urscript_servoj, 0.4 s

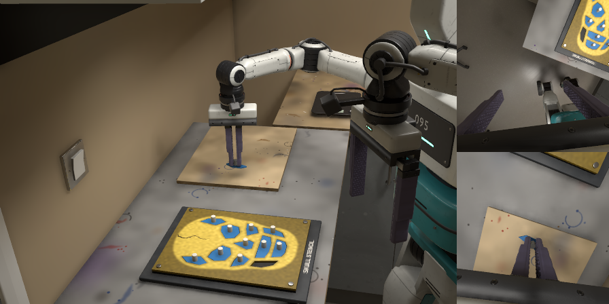R joints 96 69 -92 96 93 -94 -45, 456 -401 72, 0 0 -100, 95 -30 0, 11. L joints 152 45 -122 103 133 -98 49, 374 234 289, 0 0 -100, 0 -100 0, 128. Torso joints 370. Base. Camera 754 873 779, -19 -87 -46, -97 24 -6
servoj([1.6830, 1.1977, -1.6013, 1.6812, 1.6179, -1.6352, -0.7791]) # right
rq_move(234) # right
servoj([2.6505, 0.7810, -2.1227, 1.7972, 2.3188, -1.7041, 0.8566]) # left
rq_move(0) # left
set_torso([0.370])
set_base([0.000, 0.000, 0.0000])

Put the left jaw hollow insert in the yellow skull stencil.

servoj([1.6792, 1.0049, -1.5987, 1.7516, 1.6378, -1.6185, -0.6521]) # right
rq_move(255) # right
servoj([2.6505, 0.7822, -2.1232, 1.8000, 2.3178, -1.7021, 0.8575]) # left
set_torso([0.371])
set_base([0.000, 0.000, -0.0001])
